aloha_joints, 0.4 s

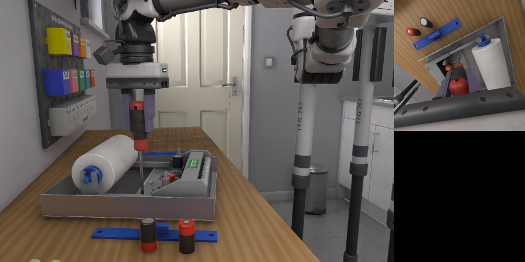R joints -53 106 85 115 73 88 -107, 672 -47 171, 0 0 -100, 71 -70 0, 31. Torso joints 675. Base. Camera 861 564 278, -45 -87 -19, -89 46 -1
[-0.929, 1.855, 1.485, 2.005, 1.272, 1.528, -1.876, 0.28, 0.675, 0.000, 0.000, 0.000]

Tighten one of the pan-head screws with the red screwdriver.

[-0.926, 1.776, 1.440, 2.007, 1.322, 1.603, -1.037, 0.19, 0.675, 0.000, 0.000, 0.000]
